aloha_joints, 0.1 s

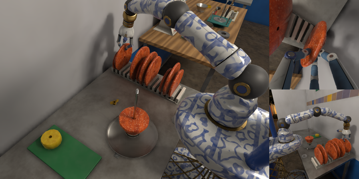R joints 13 66 -21 47 25 61 -30, 695 -225 186, 16 0 -99, 99 -2 16, 5, tips 0 -17 146, 6 4 146, -5 4 146. Torso joints 591. Base. Camera 173 558 767, 33 -62 -71, -85 -53 7
[0.225, 1.159, -0.362, 0.813, 0.443, 1.073, -0.519, 0.03, 0.000, -0.017, 0.146, 0.006, 0.004, 0.146, -0.005, 0.004, 0.146, 0.591, 0.000, 0.000, 0.000]

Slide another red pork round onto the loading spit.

[0.220, 1.115, -0.366, 0.808, 0.432, 1.118, -0.507, 0.16, 0.000, 0.007, 0.132, -0.022, -0.012, 0.121, 0.023, -0.013, 0.121, 0.591, 0.000, 0.000, 0.000]
